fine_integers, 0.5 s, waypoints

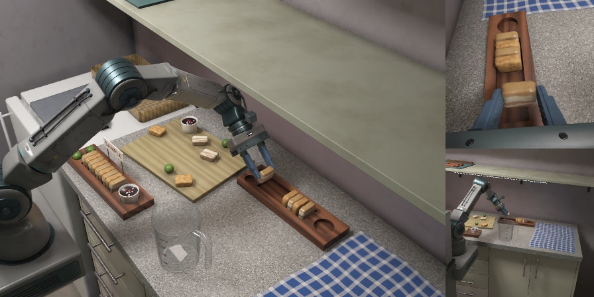R 684 -215 89, 6 -72 -69, -100 -3 -5, 43. Base. Camera -56 -1026 979, 48 65 -60, 81 -59 0
68363,-21495,8862,17647,-17605,8123,4330,0,0,0

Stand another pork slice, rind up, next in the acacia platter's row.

70797,-26746,6269,16214,-15468,9462,4255,-14,0,-1
